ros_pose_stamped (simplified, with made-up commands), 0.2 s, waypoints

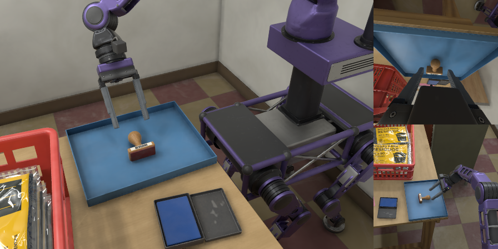R 629 121 60, -1 64 -77, -100 0 1, 62. Camera 780 773 564, -32 -71 -62, -91 42 -1
pose: {position: {x: 0.6287, y: 0.1215, z: 0.0597}, orientation: {x: -0.665, y: 0.664, z: 0.245, w: 0.238}}
gripper: {position: 0.0620}

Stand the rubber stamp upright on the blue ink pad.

pose: {position: {x: 0.6294, y: 0.1300, z: 0.0397}, orientation: {x: -0.665, y: 0.664, z: 0.245, w: 0.238}}
